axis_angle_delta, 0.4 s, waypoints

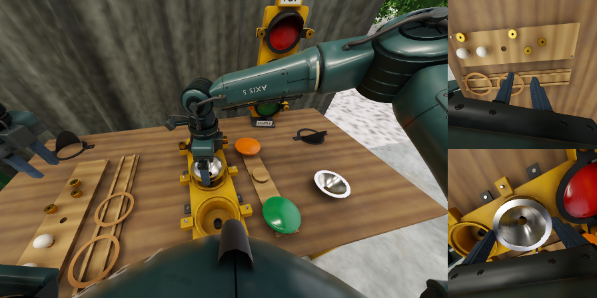R 398 67 964, 0 0 -100, 100 5 0, 103. L 320 449 1026, 0 0 -100, 100 -4 0, 30. Base. Head 3 44. Camera 111 4 1308, 72 4 -69, 5 -100 0

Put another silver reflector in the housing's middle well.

right position: 0.1 -0.3 -2.1; rotation: 0.02 1.00 0.04 0.5; gripper: 10.0
left position: 0.0 0.0 0.0
base: 0.0 0.0 0.0
head: 0.0 -0.1
